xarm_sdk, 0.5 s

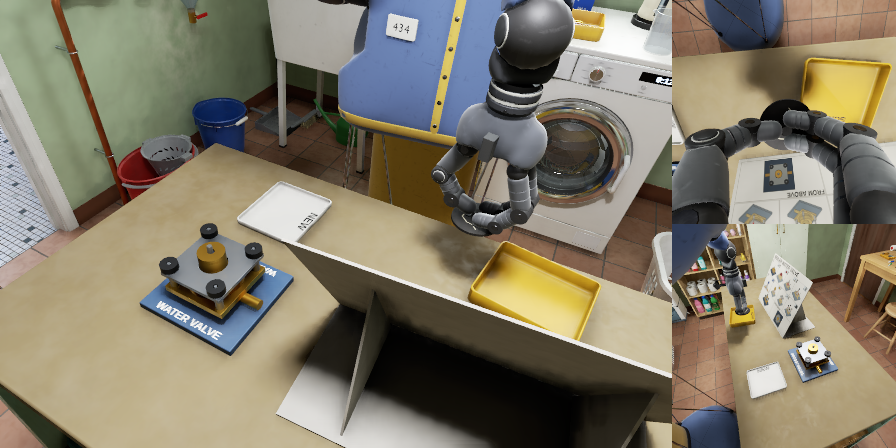R 538 178 127, -1 -1 -100, 27 96 -1, 1, tips 0 -14 158, 15 8 159, -15 11 160. Camera 1090 161 552, -71 -25 -66, -36 93 3
arm.set_servo_cartesian([537.7, 178.3, 126.5, -179.3, -0.6, 164.3])
arm.set_gripper_position(5)
arm.move_thumb(0.0, -13.8, 158.0)
arm.move_index(15.2, 8.2, 159.4)
arm.move_middle(-15.2, 11.2, 160.0)

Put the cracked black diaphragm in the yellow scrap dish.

arm.set_servo_cartesian([552.3, 281.3, 116.9, -179.9, -0.4, 164.4])
arm.set_gripper_position(0)
arm.move_thumb(0.0, -10.7, 156.3)
arm.move_index(15.2, 7.0, 158.9)
arm.move_middle(-15.2, 6.7, 158.1)
